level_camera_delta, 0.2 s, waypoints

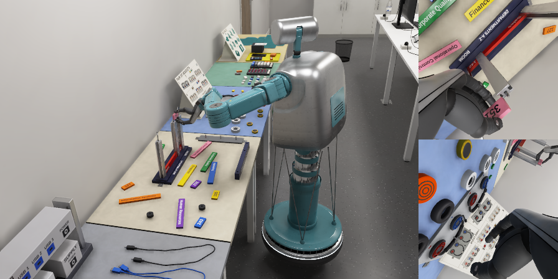R 260 873 2385, -65 32 69, -72 1 -69, 27, tips 15 17 124, 15 76 125, 7 44 74. L -211 772 1731, -97 2 26, -2 -100 1, 22, tips 15 -27 124, 22 -64 125, 4 -64 125. Base. Camera 1005, -3 47 88, 100 6 0

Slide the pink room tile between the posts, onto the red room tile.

R500500500500500500499t500501500i501501500m500500500 L500505499500500500485t502480494i499512496m500506498 B500500500
